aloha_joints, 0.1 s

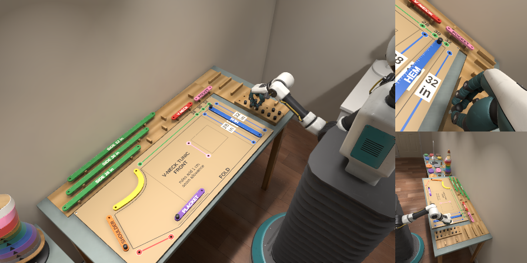R joints 18 -7 96 -8 -75 1, 541 -194 80, 3 0 -100, 100 -3 3, 8, tips 15 35 124, 24 57 126, 6 59 125, -10 43 56, -22 42 51. Torso joints 405. Base. Camera -7 941 1248, 42 -52 -75, -77 -63 0
[0.320, -0.119, 1.682, -0.134, -1.310, 0.009, 0.08, 0.015, 0.035, 0.124, 0.024, 0.057, 0.126, 0.006, 0.059, 0.125, -0.010, 0.043, 0.056, -0.022, 0.042, 0.051, 0.405, 0.000, 0.000, 0.000]

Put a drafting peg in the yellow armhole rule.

[0.326, -0.104, 1.699, -0.006, -1.341, -0.152, 0.00, 0.017, 0.045, 0.121, 0.023, 0.051, 0.124, 0.006, 0.054, 0.123, -0.010, 0.043, 0.056, -0.022, 0.042, 0.051, 0.405, 0.000, 0.000, 0.000]
